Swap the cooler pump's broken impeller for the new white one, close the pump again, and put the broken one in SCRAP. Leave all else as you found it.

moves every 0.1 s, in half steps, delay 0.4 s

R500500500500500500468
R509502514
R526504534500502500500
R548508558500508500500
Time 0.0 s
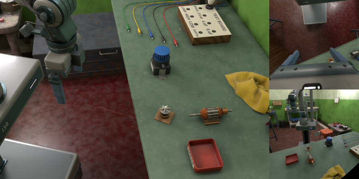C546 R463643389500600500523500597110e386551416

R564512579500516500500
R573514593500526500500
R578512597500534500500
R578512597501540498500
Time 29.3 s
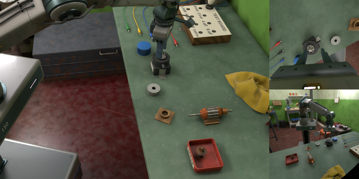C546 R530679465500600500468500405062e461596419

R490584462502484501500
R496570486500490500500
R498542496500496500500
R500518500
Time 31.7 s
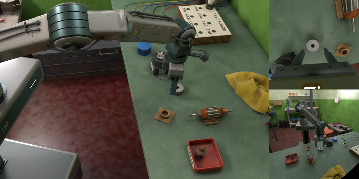C546 R541697441500600500489500401067e466608405

R500512500
R500502500
hold
R500500500500500500467
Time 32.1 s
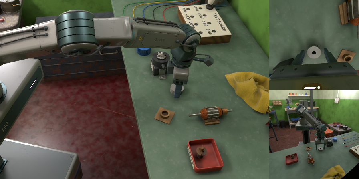C546 R545703441500600500489500401067e469614407

hold
hold
hold
hold
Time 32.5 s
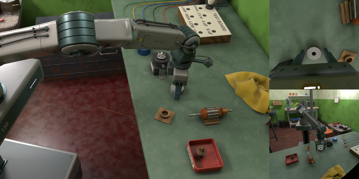C546 R545704441500600500489500401067e469615407

hold
R500470500
R499438502500498500500
R495404509500486500500
R490392521500472500500
R477408551500462500500
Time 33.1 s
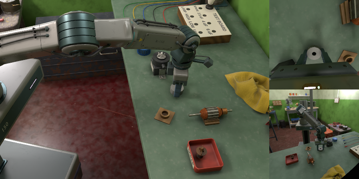C546 R545703441500600500489500401046e469615407

R459438584500456500500
R451472606500456500500
R451494606500460500500e497490537
R463516582500474500500e504506530
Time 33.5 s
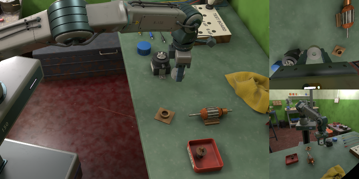C546 R544683445500600500503500400046e466606408

R477528551500488500500
R489530522
R496524507502498501500
R500520500
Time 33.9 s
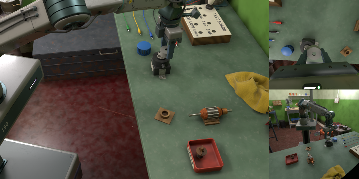C546 R534678466500600500533500406046e464601415

R501516498
R498514499
R500510500
R500506500
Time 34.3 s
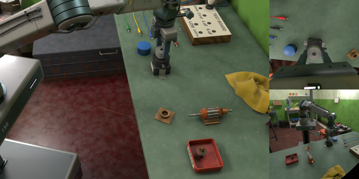C546 R532684471500600500536500407046e465603418

hold
hold
R500504500500518500500
R500504500500538500500
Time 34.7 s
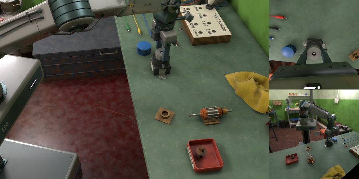C546 R532686471500600500536500407046e465604418

R500504500500560500500
R500504500500578500500
R500504500499596502500
R500504500499608502500
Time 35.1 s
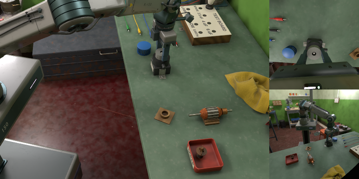C546 R532686471500600500528500404046e465604418

R498504499499614502500
R498504499500616503500
R498504499500616503500
R498504499500614503500
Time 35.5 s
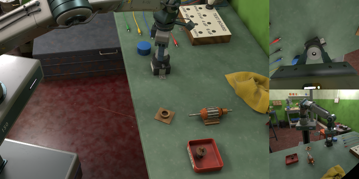C546 R532686470500600500468500405046e464601421

R498504499500614503500
R498504499500614503500
R498504499500616503500
R498504499500616503500e496496520
